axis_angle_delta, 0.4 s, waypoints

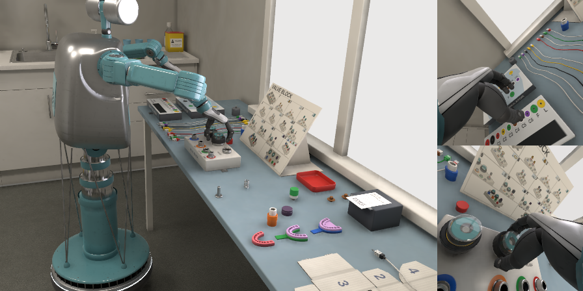R 476 -247 77, 0 0 -100, 90 -43 0, 64, tips 15 7 124, 24 86 125, 6 86 125. L 451 310 165, 0 0 -100, -100 0 0, 54, tips 15 -12 124, 24 -81 125, 6 -81 125. Base. Camera -185 -1861 716, 36 86 -36, 93 -37 3

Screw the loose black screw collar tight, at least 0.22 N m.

right position: 0.0 0.0 0.1; rotation: 0.01 0.01 1.00 49.3; gripper: 6.4; thumb: 0.0 0.0 0.0; index: 0.0 0.1 0.0; middle: 0.0 0.0 0.0
left position: 0.0 0.0 0.0; gripper: 5.4; thumb: 0.0 0.0 0.0; index: 0.0 0.0 0.0; middle: 0.0 0.0 0.0
base: 0.0 0.0 0.0
